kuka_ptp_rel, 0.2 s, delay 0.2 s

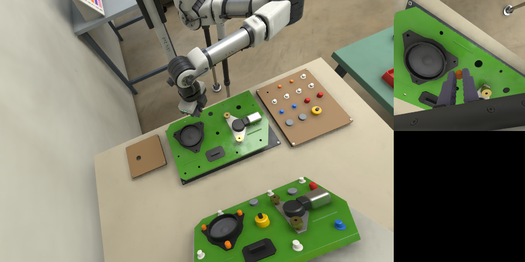R joints -39 103 81 122 74 91 53, 606 -158 115, -1 0 -100, -69 73 1, 12. Torso joints 627. Base. Camera 964 -179 705, -44 -2 -90, 37 91 -20

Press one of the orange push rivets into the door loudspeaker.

PTP_REL {A1 6.95, A2 -0.68, A3 2.03, A4 -4.15, A5 1.48, A6 -0.48, A7 -2.48}
GRIP(0.4)
